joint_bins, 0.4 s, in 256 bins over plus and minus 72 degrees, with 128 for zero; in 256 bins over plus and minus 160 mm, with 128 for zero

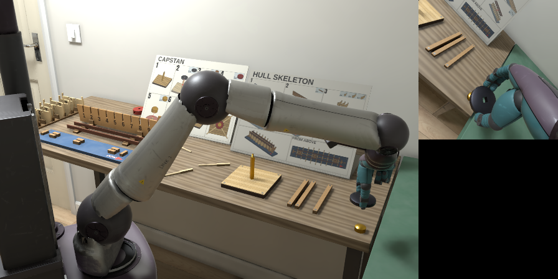R joints 31 39 6 63 35 69 -83, 631 -166 923, 1 2 -100, 70 72 2, 52, tips 15 11 124, 24 78 126, 6 78 125, -10 43 56, -22 42 51. Torso joints 516. Base. Camera -63 -786 1439, 39 83 -40, 90 -43 -1

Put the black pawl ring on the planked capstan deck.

128 128 128 128 128 128 128 98 128 128 128 128 128 128 128 128 128 128 128 128 128 128 128 128 107 212 128
